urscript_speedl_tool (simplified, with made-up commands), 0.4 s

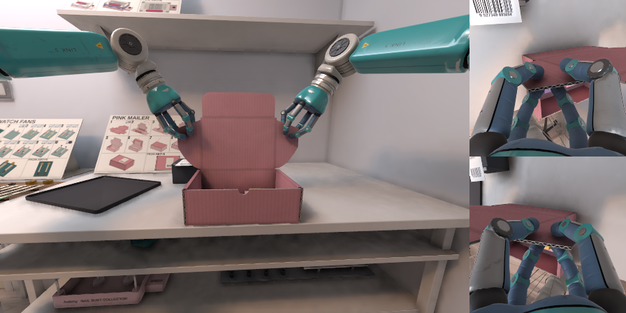R 155 5 454, -51 83 21, 57 51 -64, 22, tips 0 -22 123, 14 0 123, 0 13 123, -13 0 124. L -135 7 442, 48 84 24, 54 -50 68, 28, tips 0 27 123, 15 0 124, 0 -14 123, -14 0 123. Base. Head 9 10. Camera 992, 0 17 99, 100 0 0

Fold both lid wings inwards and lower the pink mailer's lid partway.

right: speedl(in_tool([-0.013, 0.011, -0.005, 0.00, -0.01, 0.05]), a=5)
right: rq_move(255)
right: set_thumb([0.000, 0.070, -0.034])
right: set_index([-0.070, 0.000, -0.056])
right: set_middle([0.000, -0.070, -0.056])
right: set_ring([0.067, 0.000, -0.056])
left: speedl(in_tool([-0.013, -0.010, -0.005, -0.01, -0.01, -0.06]), a=5)
left: rq_move(255)
left: set_thumb([0.000, -0.065, -0.038])
left: set_index([-0.074, 0.000, -0.064])
left: set_middle([0.000, 0.074, -0.062])
left: set_ring([0.074, 0.000, -0.062])
set_base([0.000, 0.000, 0.000])
set_head([0.00, 0.00])
